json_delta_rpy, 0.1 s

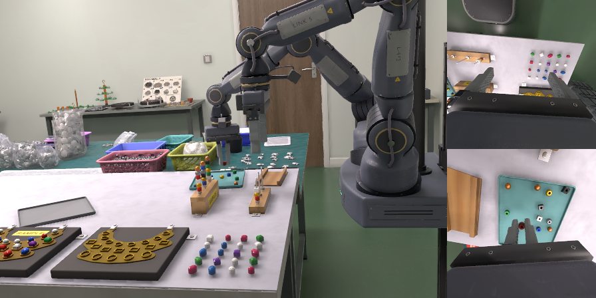R 549 -116 927, 0 0 -100, 94 33 0, 12. L 363 330 1079, 0 0 -100, 0 100 0, 110. Base. Camera 208 1390 1297, 22 -95 -21, -98 -20 -8

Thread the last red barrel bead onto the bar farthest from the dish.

{"right": {"position": {"x": -10.4, "y": 19.7, "z": 5.4}, "rotation": {"roll": 0.0, "pitch": -0.1, "yaw": 2.4}, "grip": 0.00}}
